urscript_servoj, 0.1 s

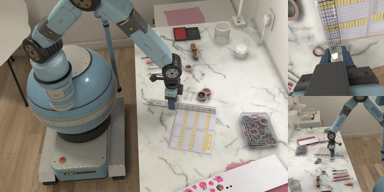R joints -54 40 18 110 -21 33 12, 391 565 31, 0 0 -100, 96 -27 0, 36. Camera 1386 479 1146, -69 -3 -73, 4 100 -8
servoj([-0.9440, 0.6999, 0.3106, 1.9229, -0.3702, 0.5735, 0.2074])
rq_move(158)

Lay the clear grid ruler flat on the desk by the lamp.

servoj([-0.9536, 0.6717, 0.3376, 1.8674, -0.3421, 0.6596, 0.2040])
rq_move(174)
